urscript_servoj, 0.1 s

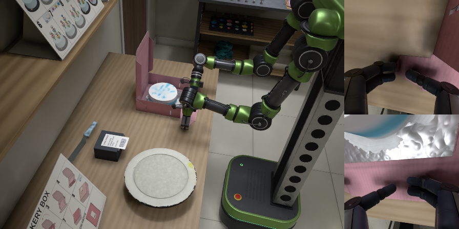R joints -8 12 82 51 -87 98, 532 -41 5, 0 20 -98, 2 -98 -20, 19, tips 0 -19 129, 12 18 131, -12 18 131. L joints -3 10 89 32 -95 99, 526 159 2, 0 13 -99, 3 -99 -13, 17, tips 0 15 127, 12 -18 131, -12 -18 130. Torso joints 638. Base. Camera 360 1401 1221, 14 -72 -68, -97 -24 5
servoj([-0.1445, 0.2090, 1.4382, 0.8880, -1.5228, 1.7025]) # right
rq_move(216) # right
set_thumb([0.000, -0.019, 0.129]) # right
set_index([0.012, 0.018, 0.131]) # right
set_middle([-0.012, 0.018, 0.131]) # right
servoj([-0.0482, 0.1713, 1.5559, 0.5637, -1.6578, 1.7232]) # left
rq_move(221) # left
set_thumb([0.000, 0.015, 0.127]) # left
set_index([0.012, -0.018, 0.131]) # left
set_middle([-0.012, -0.018, 0.130]) # left
set_torso([0.638])
set_base([0.000, 0.000, 0.0000])

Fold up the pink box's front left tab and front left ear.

servoj([-0.1411, 0.2091, 1.4092, 0.9013, -1.5148, 1.6838]) # right
rq_move(204) # right
set_index([0.012, 0.022, 0.135]) # right
set_middle([-0.012, 0.026, 0.135]) # right
servoj([-0.0936, 0.1782, 1.5514, 0.4994, -1.6465, 1.7577]) # left
rq_move(211) # left
set_thumb([0.000, 0.021, 0.131]) # left
set_index([0.012, -0.017, 0.131]) # left
set_torso([0.637])
set_base([0.000, 0.000, -0.0005])
